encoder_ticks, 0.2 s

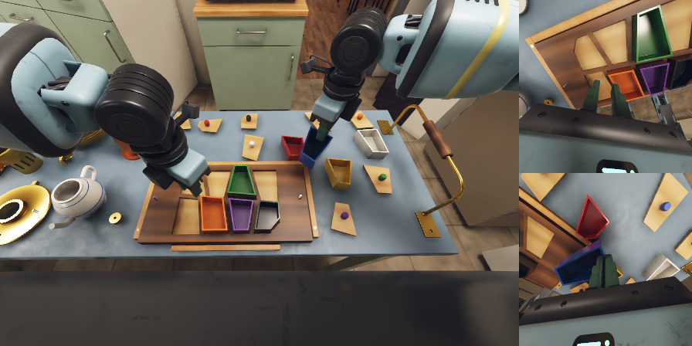R joints 130 33 -101 95 96 -83 8, 544 -154 841, 0 0 -100, 80 -60 0, 3. L joints 137 39 -107 127 94 -77 55, 401 143 837, 0 0 -100, -51 -86 -1, 22. Torso joints 320. Base. Head 0 58. Camera 210 0 1205, 52 0 -85, 0 -100 0
3529,2421,901,3133,3135,1107,2142,3,3607,2492,831,3494,3115,1168,2678,22,320,0,0,2048,2048,2713

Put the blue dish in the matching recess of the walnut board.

3519,2344,918,3148,3136,1108,2007,0,3596,2505,834,3432,3118,1158,2374,22,320,0,0,2048,2047,2713
